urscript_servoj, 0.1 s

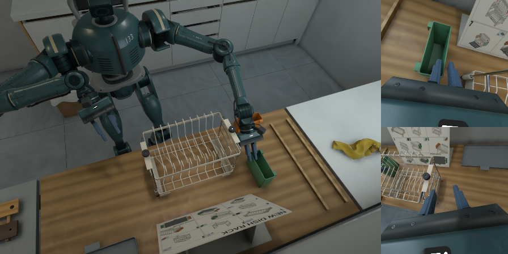R joints 101 55 -82 132 -116 81 70, 460 -156 306, 70 13 -70, 18 -98 0, 40. L joints 84 43 -105 60 -94 27 14, 711 342 95, 70 -12 -71, -16 -99 0, 16. Torso joints 370. Base. Camera 977 -144 1000, -49 30 -82, 49 87 3
servoj([1.7701, 0.9529, -1.4385, 2.3108, -2.0196, 1.4138, 1.2148]) # right
rq_move(162) # right
servoj([1.4734, 0.7573, -1.8398, 1.0507, -1.6444, 0.4694, 0.2510]) # left
rq_move(218) # left
set_torso([0.370])
set_base([0.000, 0.000, 0.0000])

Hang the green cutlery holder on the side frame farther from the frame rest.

servoj([1.4736, 0.7578, -1.8399, 1.0516, -1.6450, 0.4694, 0.2517]) # left
rq_move(255) # left
